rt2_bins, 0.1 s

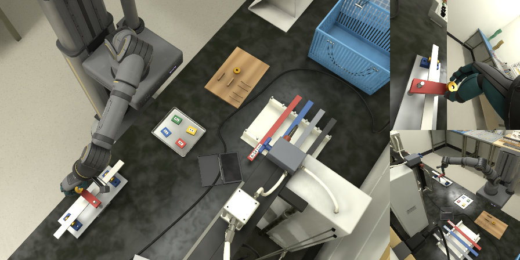R 280 -464 58, 1 1 -100, -56 -83 -1, 25, tips 12 20 105, 20 58 105, 5 58 105. Base. Camera 726 -457 1222, -23 29 -93, 79 61 0

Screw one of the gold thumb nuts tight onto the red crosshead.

0 128 128 127 128 128 168 178 128 128 128 128 127 128 128 128 128 128 128 128
